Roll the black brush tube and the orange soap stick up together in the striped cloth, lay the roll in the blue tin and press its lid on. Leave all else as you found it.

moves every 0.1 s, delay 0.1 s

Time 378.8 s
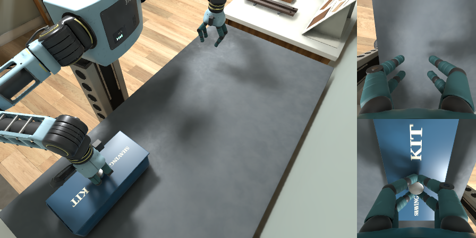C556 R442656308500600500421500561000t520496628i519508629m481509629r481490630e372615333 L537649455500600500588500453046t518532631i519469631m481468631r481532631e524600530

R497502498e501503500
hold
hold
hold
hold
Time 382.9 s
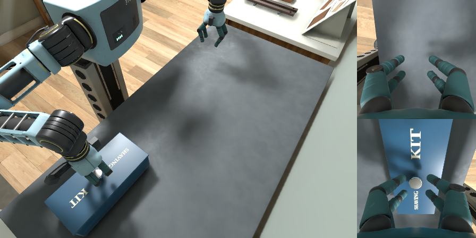C556 R441650307500600499421500562040t518471631i519528631m481528631r481472631e372615333 L537649455500600500588500453046t518532631i519469631m481468631r481532631e524600530

R478473517t500495500i500505500m500505500r500495500e485491512
R473474520e482491516
R473476521t500496500i500504500m500504500r500496500e480491518
R477480518e484488516
R482484514e486489514
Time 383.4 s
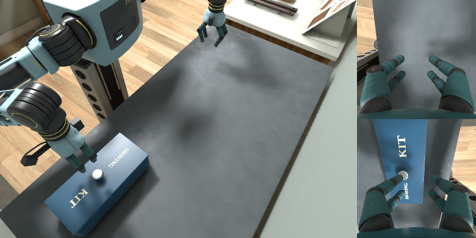C556 R432638314500600498421501562052t518466631i519534631m481534631r481466631e365611339 L536649455500600500588500453046t518532631i519469631m481468631r481532631e524600530

R489491508
hold
hold
R499499501
hold
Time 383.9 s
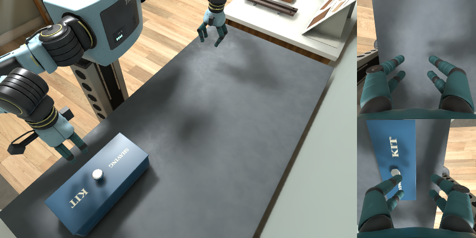C556 R428634318500600499421500562054t518464631i519535631m481535631r481465631e362609342 L537649455500600500588500453046t518532631i519469631m481468631r481532631e524600530

hold
hold
hold
hold
hold
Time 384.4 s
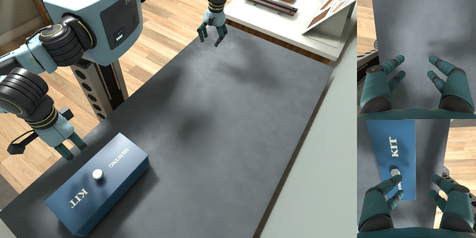C556 R428634318499600499421500562054t518464631i519535631m481535631r481465631e362609342 L537649455500600500588500453046t518532631i519469631m481468631r481532631e524600530

hold
hold
hold
hold
hold
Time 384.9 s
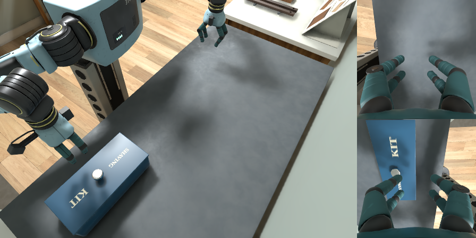C556 R428634318499600499421500562054t518464631i519535631m481535631r481465631e362609342 L537649455500600500588500453046t518532631i519469631m481468631r481532631e524600530

done
